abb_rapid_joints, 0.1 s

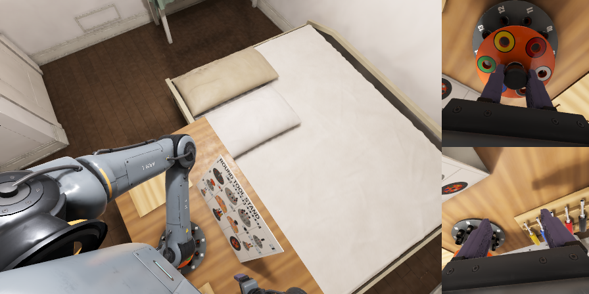R joints 43 49 -120 123 -36 -44 -1, 63 -173 171, -20 15 -97, -60 -80 0, 80. L joints 47 4 -144 114 -54 -60 -152, 5 109 143, 0 0 -100, -12 99 0, 37. Torso joints 746. Base. Camera 204 34 1013, 29 22 -93, 61 -79 0
T_ROB_R: MoveAbsJ [43.3,49.3,-120.3,123.3,-36.5,-43.6,-1.1], vmax, fine, tool0;
T_ROB_R: g_MoveTo 80.0;
T_ROB_L: MoveAbsJ [47.3,3.7,-143.8,113.9,-54.0,-60.2,-151.6], vmax, fine, tool0;
T_ROB_L: g_MoveTo 36.9;
Set_torso [746.0];
Set_base [0.0,0.0,0.0];

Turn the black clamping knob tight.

T_ROB_L: MoveAbsJ [47.4,3.7,-143.6,113.8,-53.9,-60.1,-151.5], vmax, fine, tool0;
T_ROB_L: g_MoveTo 51.9;
Set_base [0.0,0.1,0.0];
